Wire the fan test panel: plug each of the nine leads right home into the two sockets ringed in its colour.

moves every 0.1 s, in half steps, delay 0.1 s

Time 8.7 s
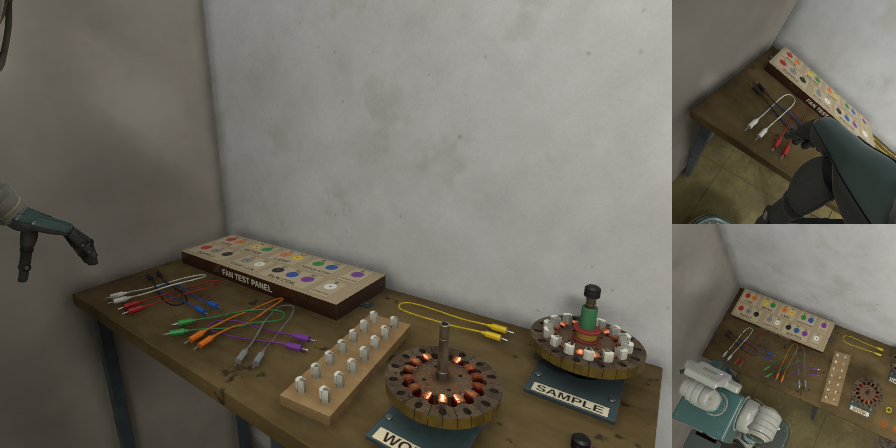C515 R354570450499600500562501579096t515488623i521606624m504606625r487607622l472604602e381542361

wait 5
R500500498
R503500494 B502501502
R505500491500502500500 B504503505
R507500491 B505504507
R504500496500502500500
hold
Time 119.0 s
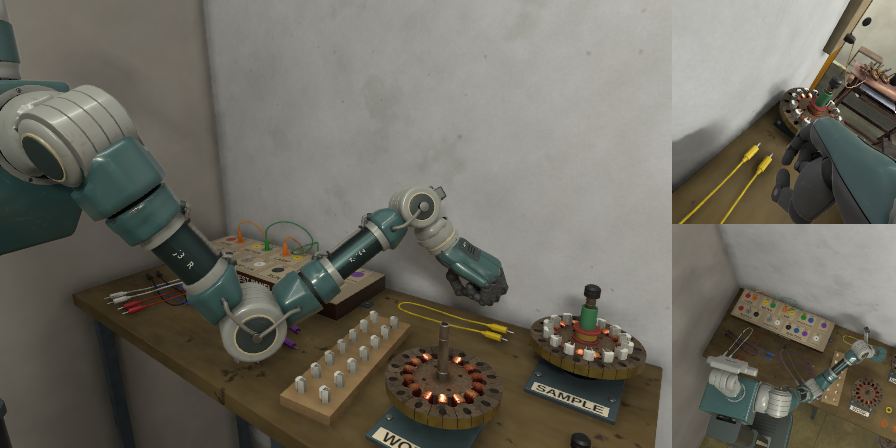C515 R564583426514595527588500453000t518536606i518557608m507543574r490540566l478539559e463572398

R521552478511528493500
R507552489507520495500
R500538496502512496500
R496520500500506498500
R496506500
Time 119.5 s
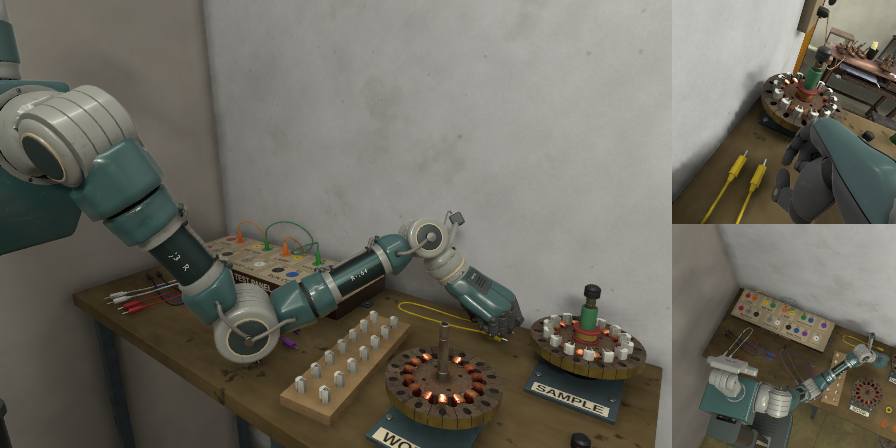C515 R567594423522593529579500439000t518536606i518557608m507543574r490540566l478539559e460574399

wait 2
R498498500
R500498502
R506502515502500498500
R515508530
R524512541
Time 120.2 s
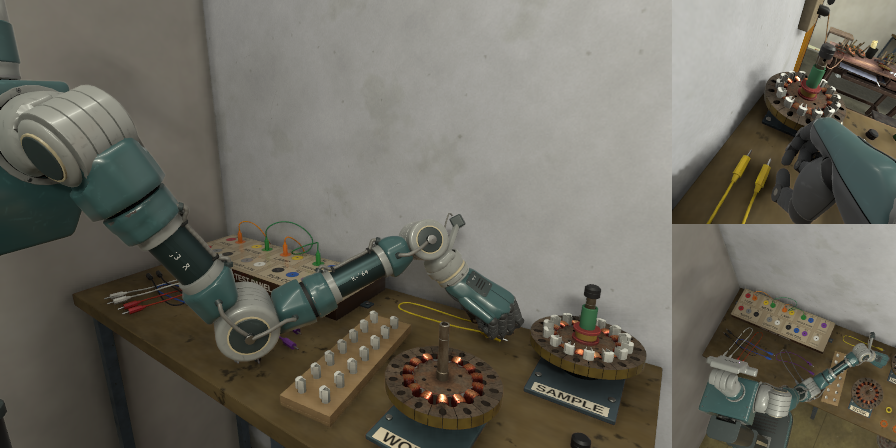C515 R569595426523593530579500439000t518536606i518557608m507543574r490540566l478539559e461573401

R525514543500500498500
R517518530
R506522515
R500520504
R498516500
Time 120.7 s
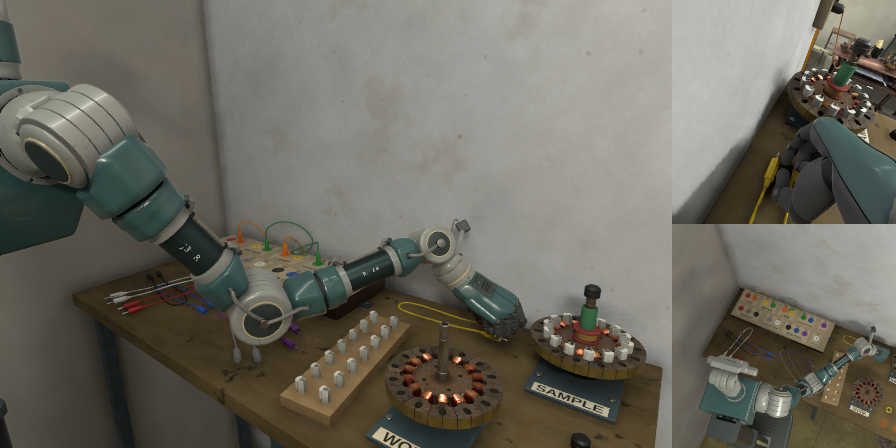C515 R574601433523593530579500438000t518536606i518557608m507543574r490540566l478539559e464570404

R496512500
R496508498500498500500
R491504493500494500500
R486500484500488500500
R478498477500478500500e489518456
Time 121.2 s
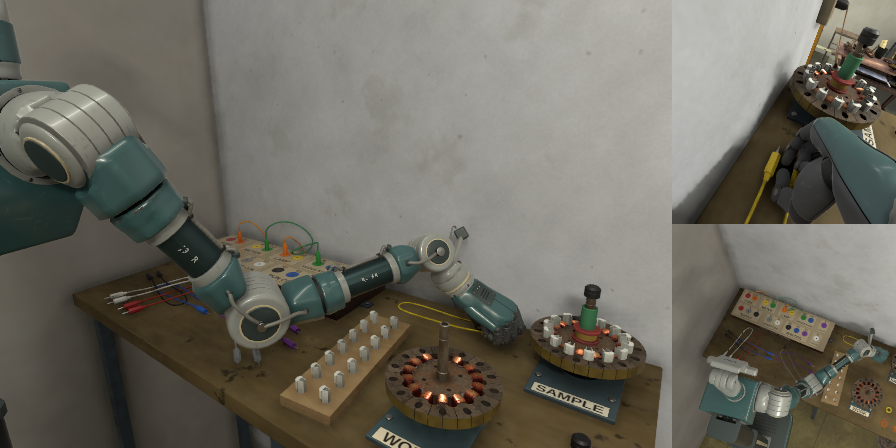C515 R573603432522593531582500442000t518536606i518557608m507543574r490540566l478539559e463571402

R475498473500472500500
R471500469500470500500
R471500469502468500500
R471498471502468500500
R471498471500470500500
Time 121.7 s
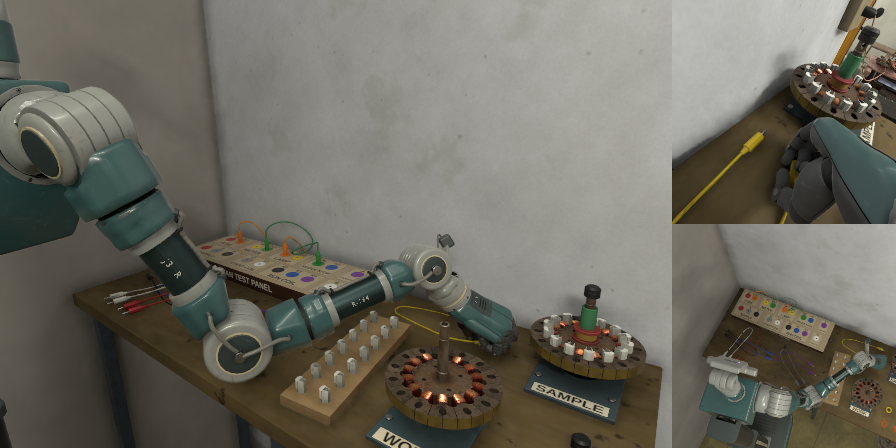C515 R565603424513592536594500467000t518536606i518557608m507543574r490540566l478539559e458577387

R477498475500474500500
R484494484500480500500
R494478497500490500500
R503462508500496500500
R505454511
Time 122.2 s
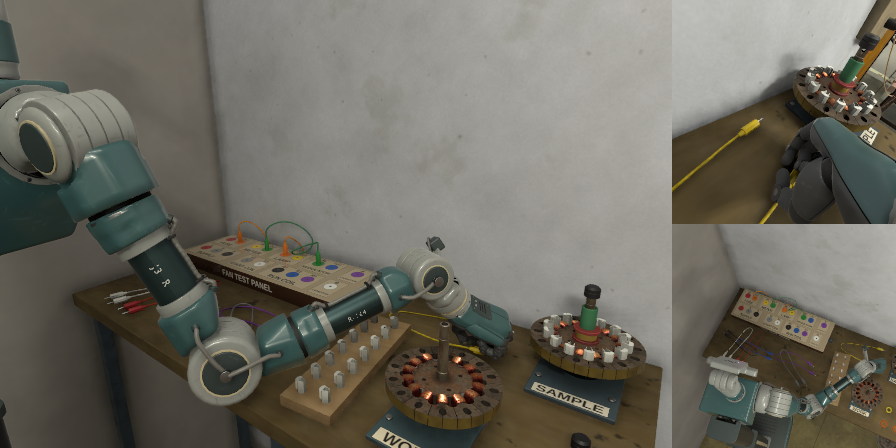C515 R563599422508593537598499481000t518536606i518557608m507543574r490540566l478539559e459577380

R503456506
R500470502
hold
hold
hold
R498478500t500494501i499506500
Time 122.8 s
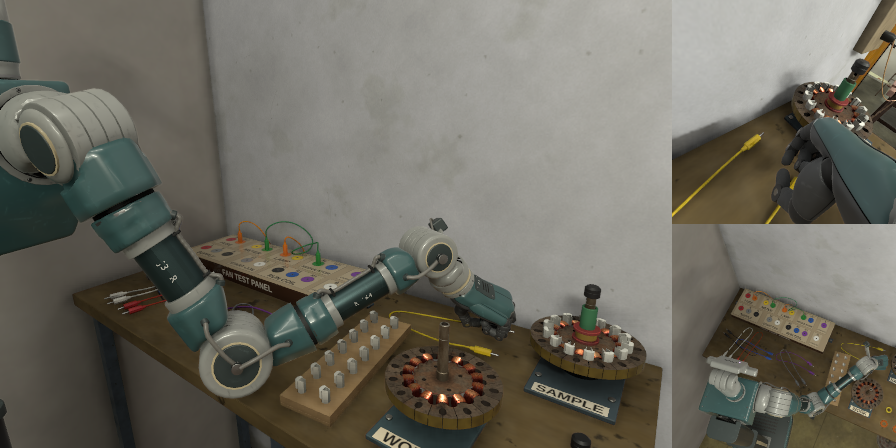C515 R563593422508593537598500481000t518536606i518557608m507543574r490540566l478539559e461576381

R496458500500504500500t500491502i499509500
R494448499502512500500
R492450499502522500500t500496500
R490468499502530498500t500499499
R490486499502536498500
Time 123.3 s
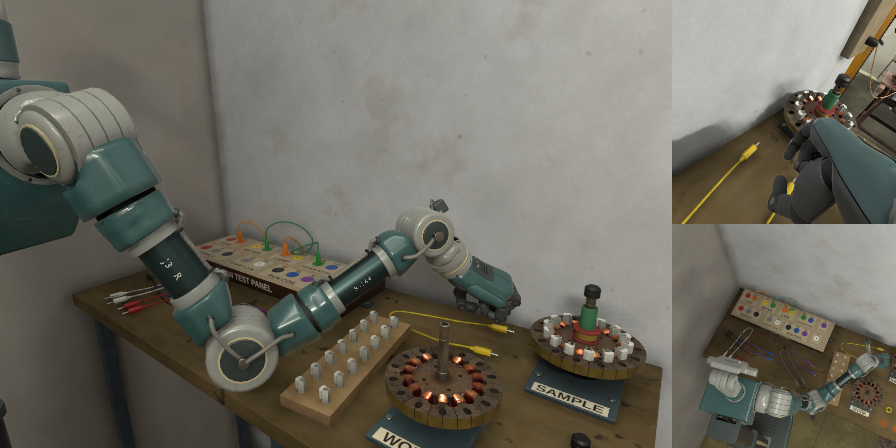C515 R563582422512592537595500470012t518528607i517566608m507543574r490540566l478539559e462575386

R490498499502538498500
R490498499502538498500
R488498497502538498500
R488498499502538498500e490498531
R490498499502538496500
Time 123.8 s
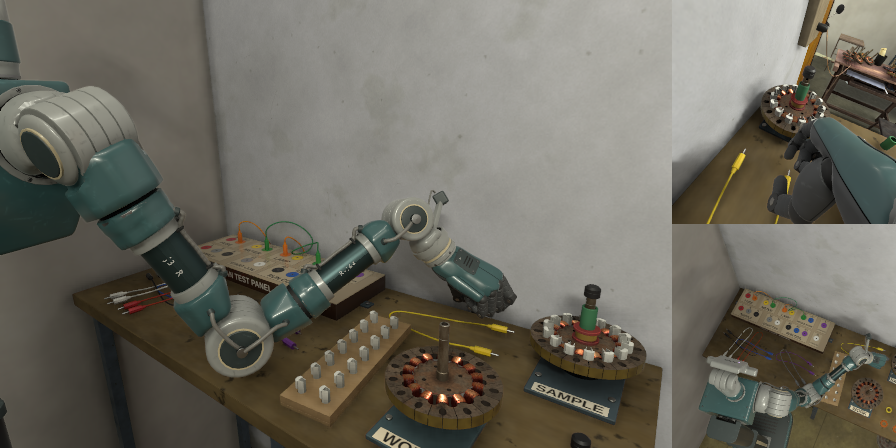C515 R561582422525591533579500439012t518528607i517566608m507543574r490540566l478539559e458576395

R490500499502540496500
R490498499502540498500
R490498499502538498500
R490498499502538496500e505490523
R490498499500538496500e515490508
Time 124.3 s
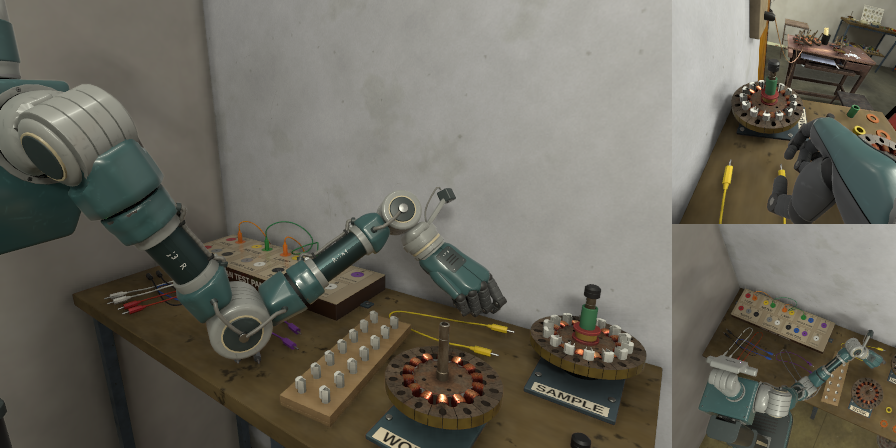C515 R560582421537590523553500415012t518528607i517566608m507543574r490540566l478539559e456574404

R490498497500538498500e519488510
R490498499502538498500
R490498501502538496500
R490498501500538496500
R490498499500538496500
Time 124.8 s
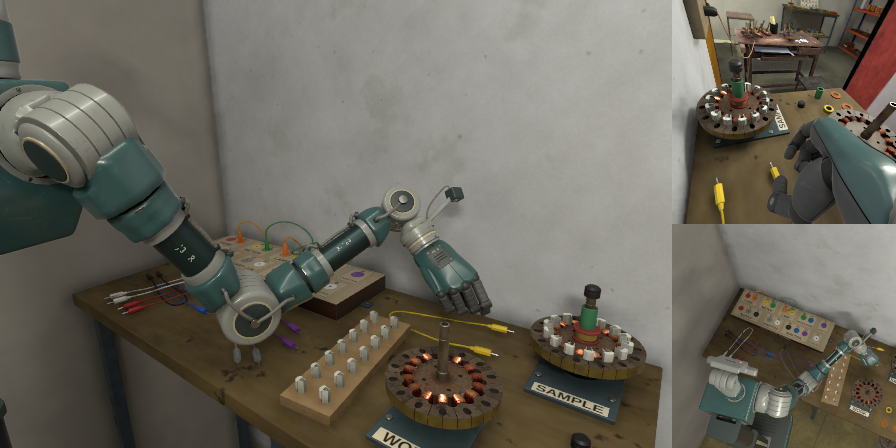C515 R558582421546588509519500402012t518528607i517566608m507543574r490540566l478539559e459570410

R490498499500538498500
R490498499500538498500
R492498499500538496500
R492500499498538496500
R492506497498536498500
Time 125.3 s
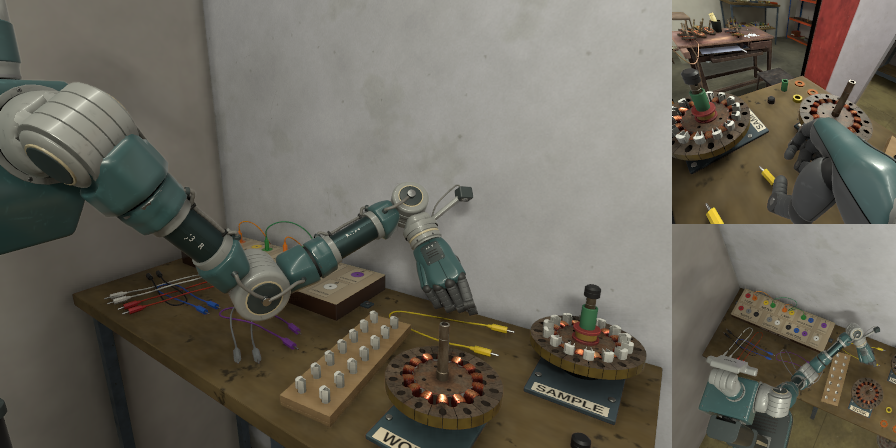C515 R556582420549587493484500401012t518528607i517566608m507543574r490540566l478539559e463564419

R492528497500532498500
R494550499500526498500
R496554500500518498500
R498542500
R498522498502502500500
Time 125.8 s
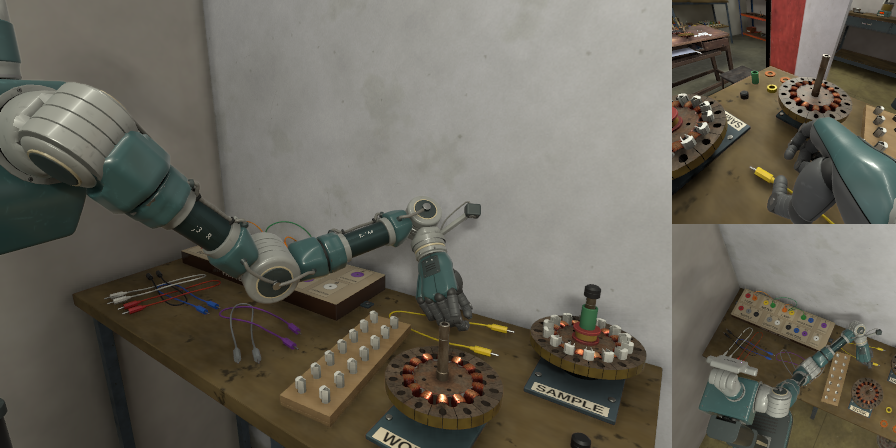C515 R555592420547586480461500408012t518528607i517566608m507543574r490540566l478539559e466560421

R496506498
R496500500500500500500
hold
hold
hold
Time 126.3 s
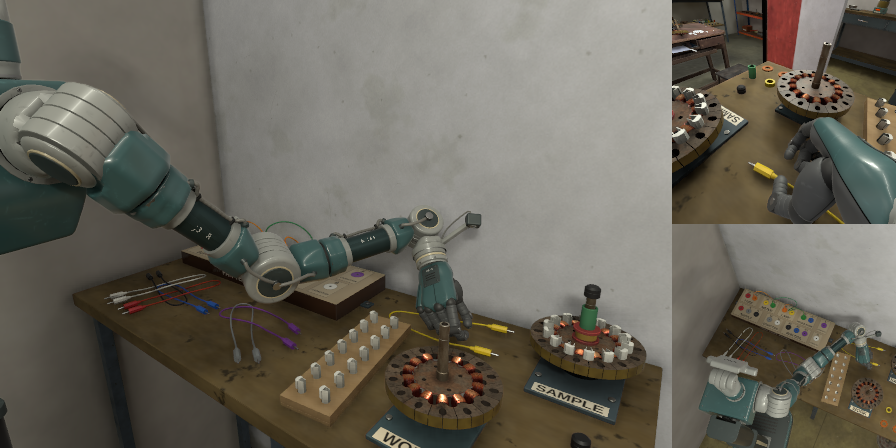C515 R555595420546586480460500408012t518528607i517566608m507543574r490540566l478539559e466560421

hold
R498496500
hold
R498496498
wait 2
R496498500
R502504496
R517514490502502502500
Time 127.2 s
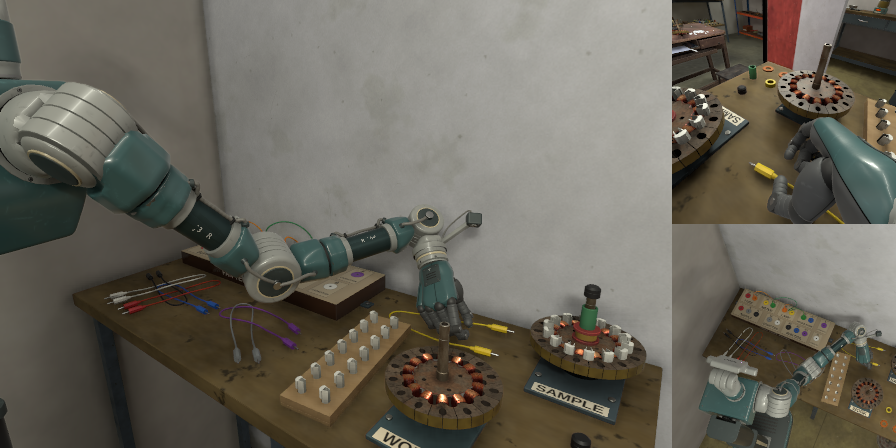C515 R555594420546587480460500408012t518528607i517566608m507543574r490540566l478539559e466560421

R528524485502504502500
R528530483502504502500
R519530488
R507522493
R498514498
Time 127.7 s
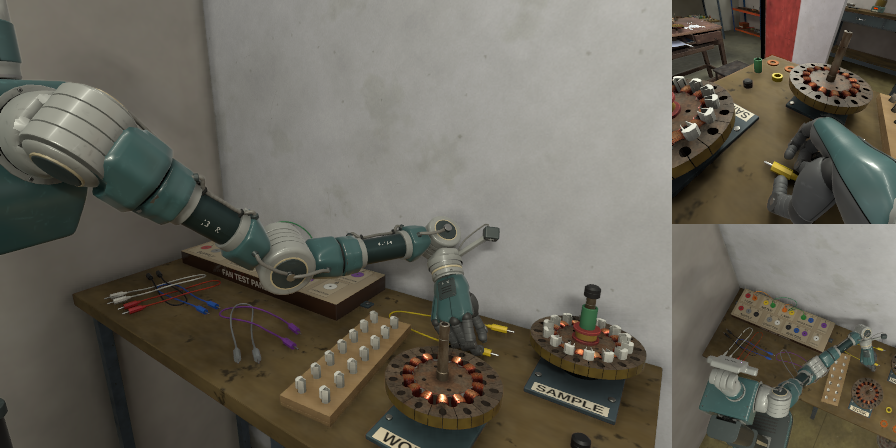C515 R562602417544588480458500409012t518528607i517566608m507543574r490540566l478539559e474555419

R496510500
R498508500
hold
R496502498
hold
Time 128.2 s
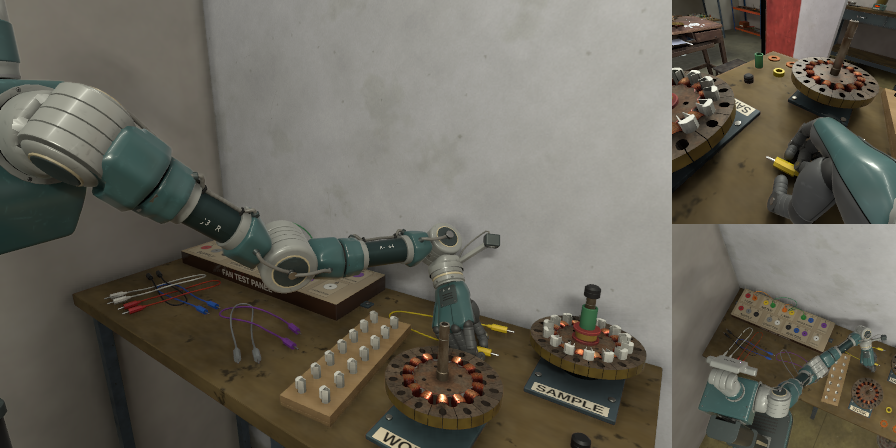C515 R562604417544587480458501409011t518528606i517566608m507543574r490540566l478539559e474555419

Rt499499500m499501501
hold
Rt500505500i501495500
Rt500504500
R494500499i500495500
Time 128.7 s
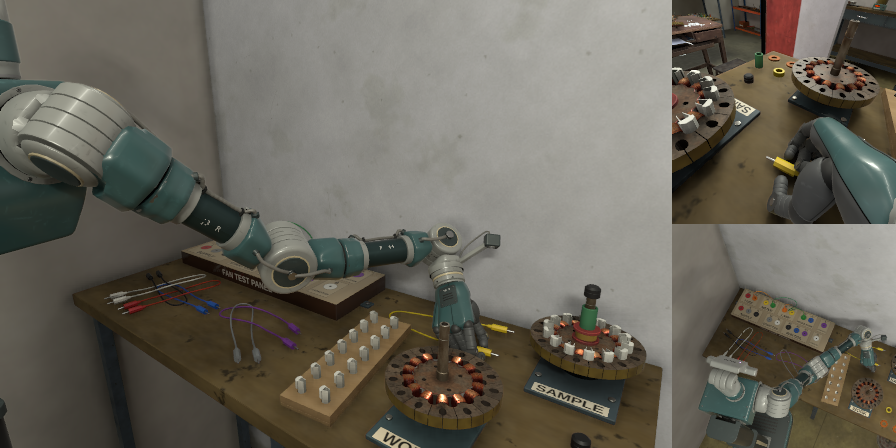C515 R562604417544587480458501409009t518530606i518564608m506544574r490540566l478539559e474555419

Rt499502500i500495500
Ri500495500
Rt499502500
Rt500503500i499500500
Rt500501500i500499499m501500499
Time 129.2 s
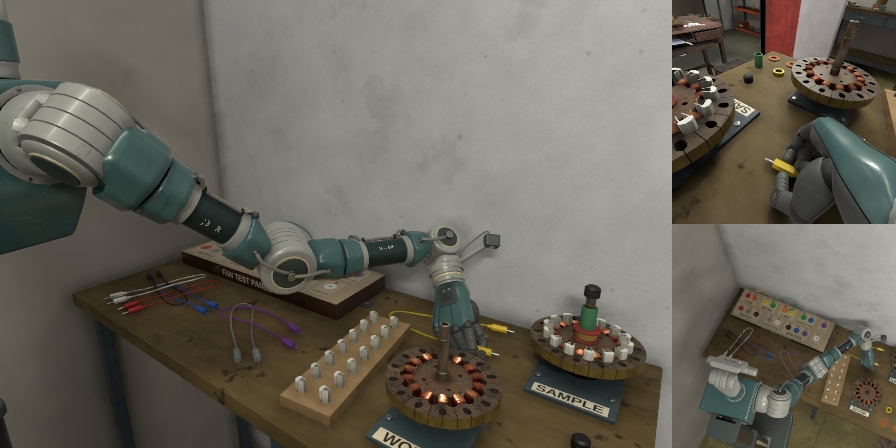C515 R562604416544587480458501409003t518533606i518558608m506544574r490540566l478539559e474555419

Rt501502499i501496498m501500497r500500497l501500498
Rt500501499
R496500500t500503499m500500497r500500497l501500497
R496496500i500496499m500500497r500500497l501500497
R496490500m500500497r500500497
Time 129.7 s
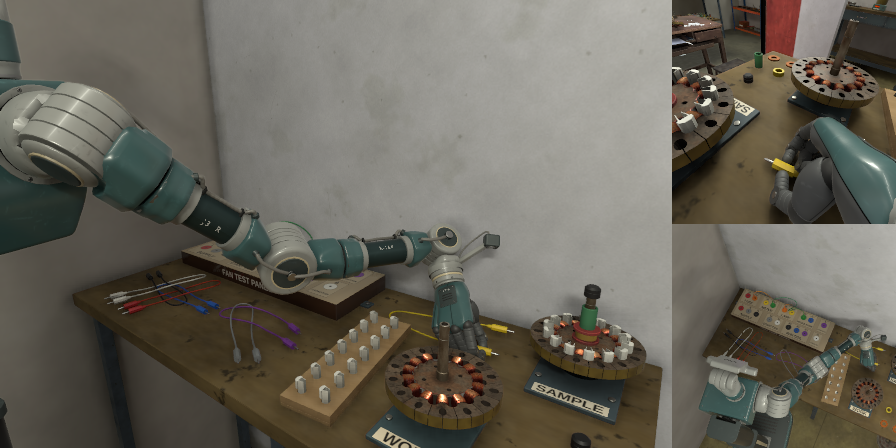C515 R562604417544588480458501409002t518534606i519558607m507544571r490540563l479539557e474555419

R496482500m500500497r500500497l500500498
R496478500500502500500t500501499i501498499m500500497r500501498l500501499
R496476498
R498474498m499500500l500501500
R496474498m500500501r499501500
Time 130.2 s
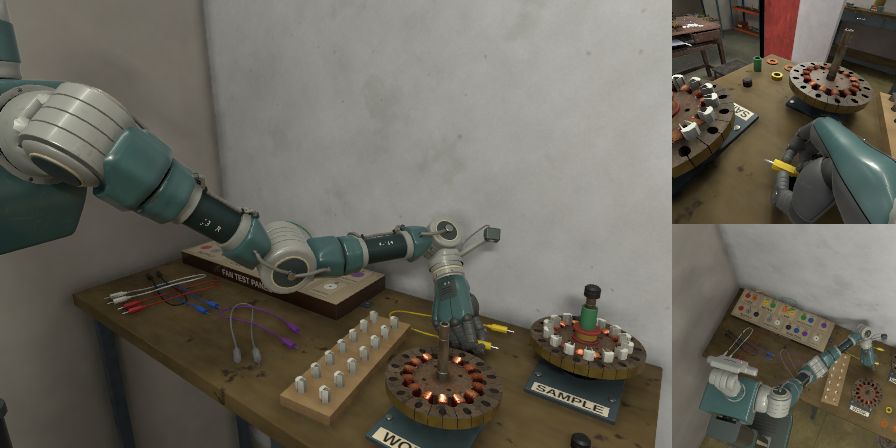C515 R561599417544588480458501409002t518534606i519558608m507544566r490541560l479540554e473555420

R496474500
R496480500
R498488500
hold
hold
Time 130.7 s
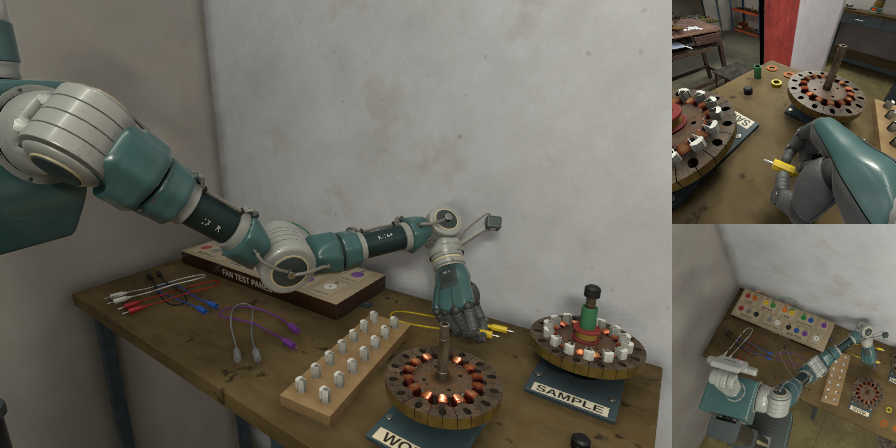C515 R561595417544588480458501409002t518534606i519558608m507544567r490541560l479540554e473555420

R496478498t500502499i500496498r500500501
R496454498t500504498i500495497m500500499r500501499l500500499
R496426500498500498500m500500497r500501498l500501498e500488514
R498406502499498494500t501505498i501495498e494480532
R498394504495498487500m500500497r500501497l500501498e487476543
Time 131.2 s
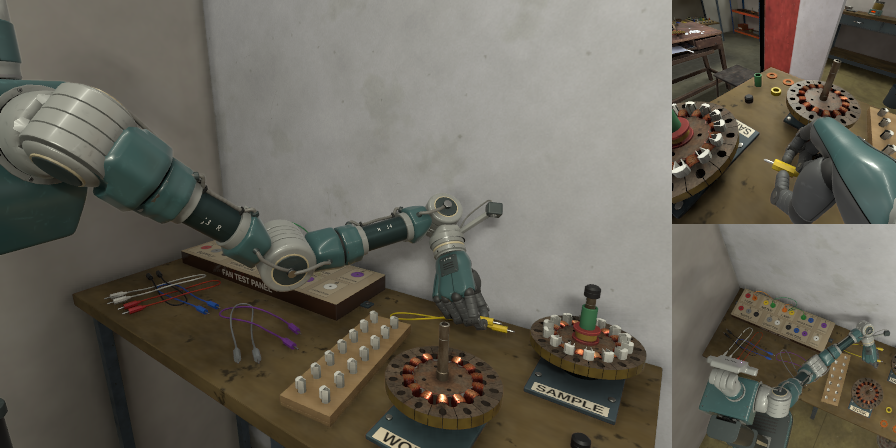C515 R562584417545587480458500409002t518534606i518557608m507544566r490542559l478541553e472553424

R502390504492498479500t501506498i501494497m500501498e490480535
R504390504491496475500t501507497i501493496
R504390504491496475500t501508496i502492495
R504390504491494477500t501509495i502491495
R505390507491492477500t501510495i502490495
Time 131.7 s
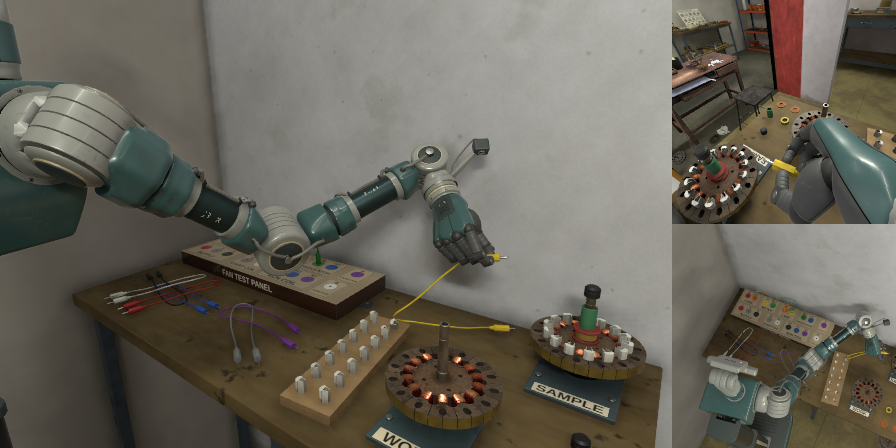C515 R564554418561575476461502408001t518535606i519557608m507545563r490543556l478542551e471550429

R507392507492492481500t501508496i501491495l500500499
R507392507494490483500t501505498i500494497m500500499r500501499e507462525
R508390505496488485500t501504499i500495498e505458529
R507390507496486485500
R507390507493486487500
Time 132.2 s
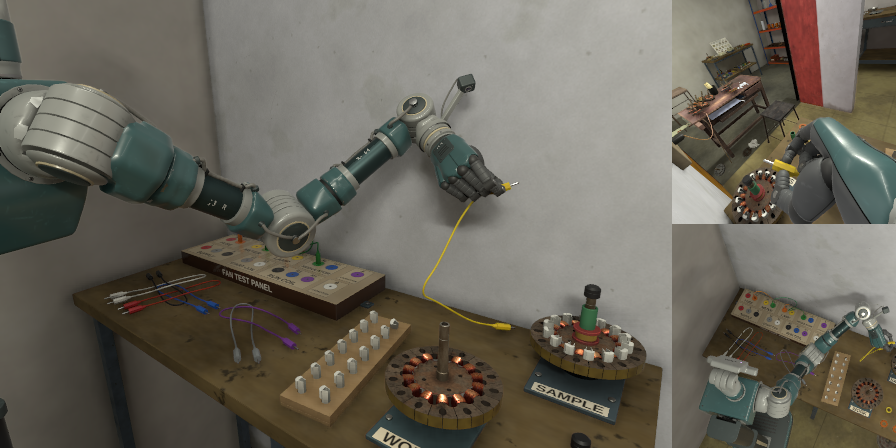C515 R567525420574563479471502404002t518534606i518557608m507545562r490543556l478542551e473541434

R506390505493486487500
R503390506493486487500
R499390506494486485500
R496390504494486485500
R494390503494488485500
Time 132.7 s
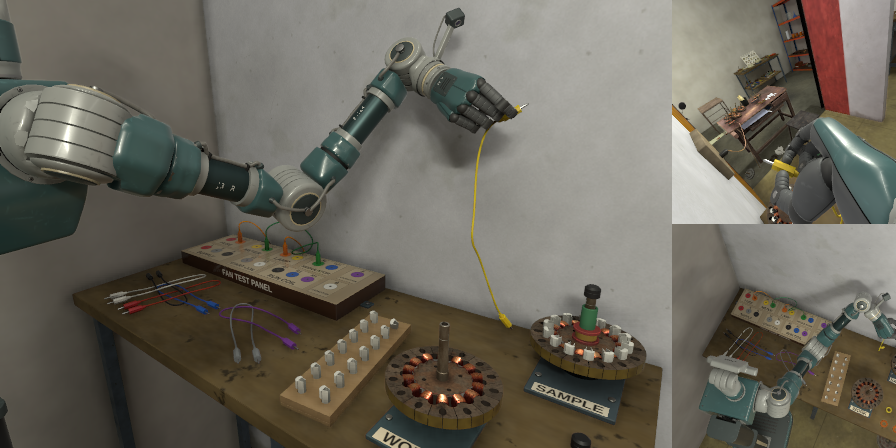C515 R569495422584553486484499401002t518534606i518557608m507545562r490543556l478542550e478530437

R494390503494488485500
R491392505494486485500t501506497i501494496
R487392507492484483500t501507497i501493496
R477398511492484483500t501508496i502492495
R449422522490482485500t501509495i502491495
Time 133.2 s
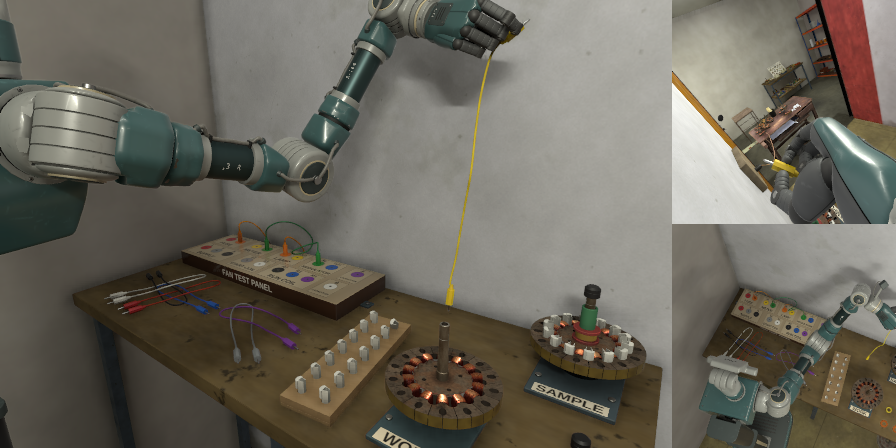C515 R568466424591540494496494400002t518534606i518557608m507545562r490543556l478542550e481517439

R424450534485482488500t502510495i502490495
R407480542483484490500i502490494e470544513
R401500543485486492500t501509496i501491495e480556498
R399512543485486492500i501490494e487558488
R399514543485484492500t501510495e476554495
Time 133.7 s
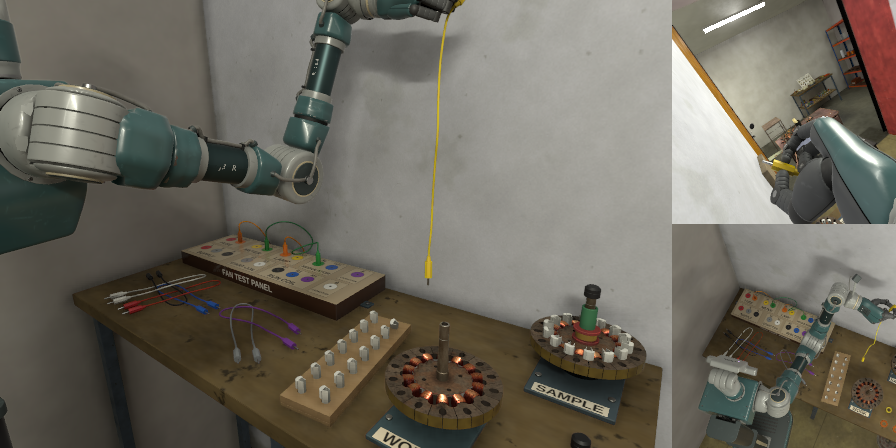C515 R547457435595531503510480402001t517535606i519556608m507545562r490543556l478542550e475528441

R399514543485482494500t502510495e465546506
R398512545485480494500
R398512545485480494500
R399512543484478496500
R399512541486476496500
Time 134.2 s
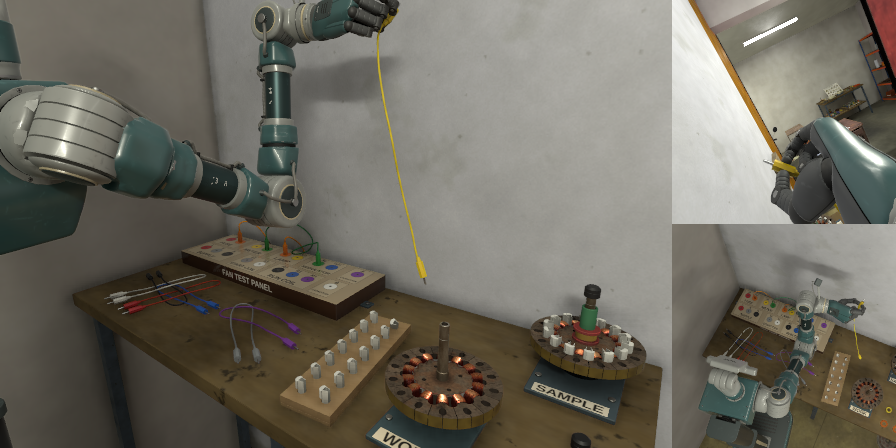C515 R520460448595526516525465410001t517535606i519556608m507545562r490543556l478542550e463539444

R401512541487476494500e457528509
R401512543485476494500e459526505
R401512543485474494500e461522506
R399512541485472494500e480514500
R399512541483472494500e488508501
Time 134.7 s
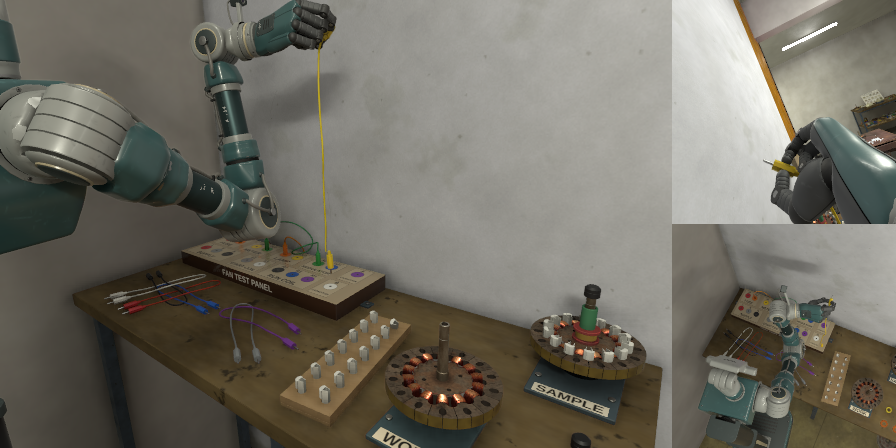C515 R494464460591525534542452424001t518535606i519556608m507545562r490543556l478542550e453544446

R401512539483470492500e492506501
R399514541481468492500e493498505
R399514539479470492500e495492508
R399514539479470492500e501484510
R399514539481468490500e501480512
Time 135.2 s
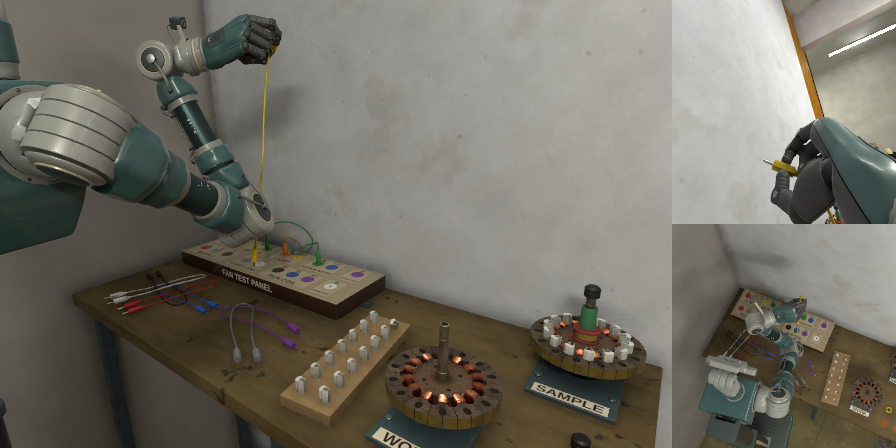C515 R467468472581527553556436447001t518535606i519556608m507545562r490543556l478542550e451543448

R399514539481470488500e500478514
R405514536481472488500e490482515
R416512531481474488500e481492512
R431512524479478488500e479498510
R441510520479482486500e483502506
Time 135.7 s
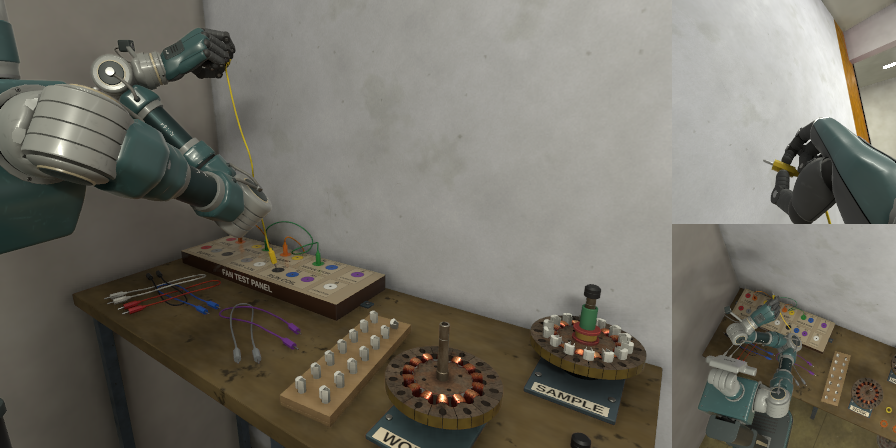C515 R442472483568529567558423475001t518535606i519556608m507545562r490543556l478542550e448540451

R448510518479484486500t502507497i501493496e487498507
R450510516482486484500t502504499i501496498e491496505
R452508515486486484500e496494504
R458508511487488487500t501504498e500494504
R469506509491492489500e502494502
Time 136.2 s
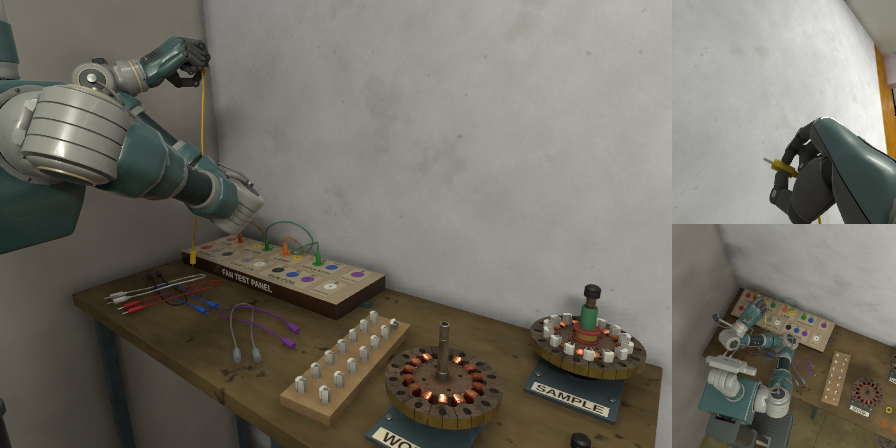C515 R429475488563532571548413496002t519534606i519557608m507545562r490543556l478542550e446538453

R479504506495496493500e502494502
Re502498500
R494500499500498498500
hold
hold
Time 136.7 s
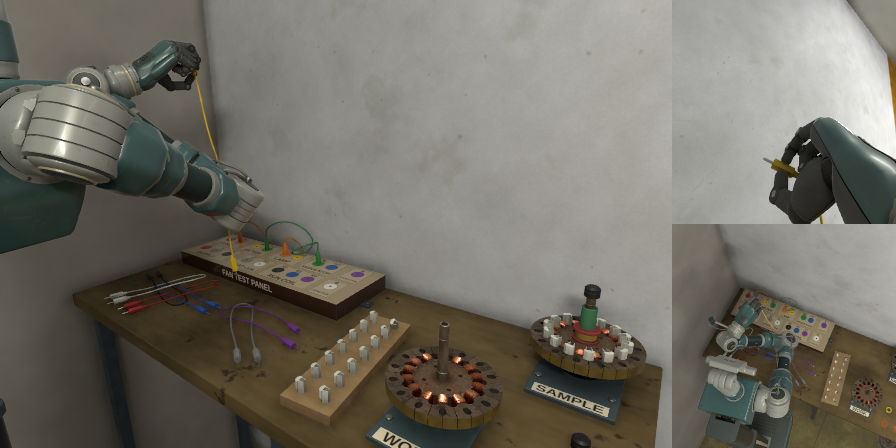C515 R426475489563531572544410500002t519534606i519557608m507545562r490543556l478542550e446538453

hold
hold
R498500498
hold
hold
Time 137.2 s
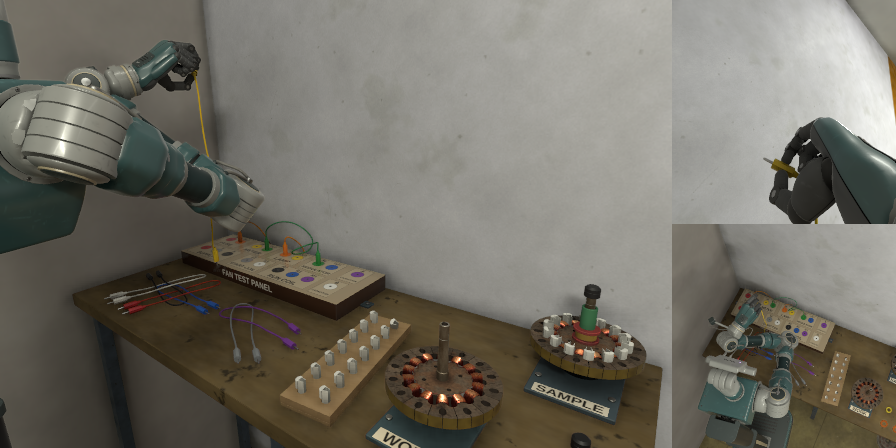C515 R426476489563531572544410500002t519534606i519557608m507545562r490543556l478542550e446538453

hold
hold
hold
hold
hold
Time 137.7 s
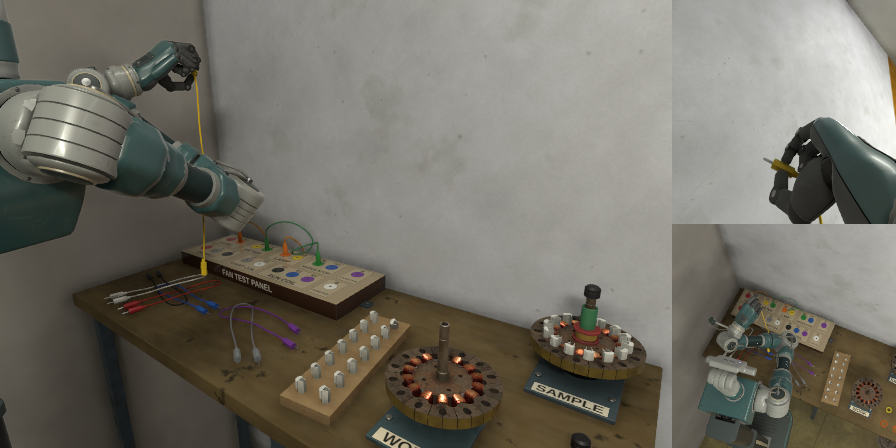C515 R426476489563531572544410500002t519534606i519557608m507545562r490543556l478542550e446538453

hold
hold
hold
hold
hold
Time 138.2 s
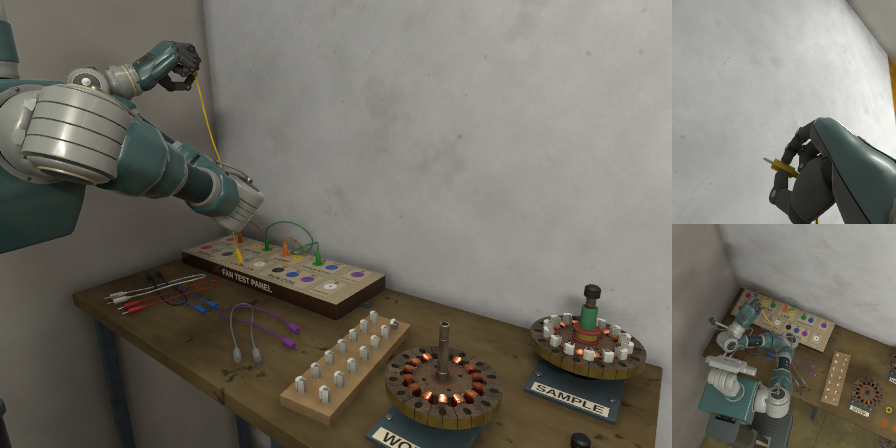C515 R426476489563531572544410500002t519534606i519557608m507545562r490543556l478542550e446538453

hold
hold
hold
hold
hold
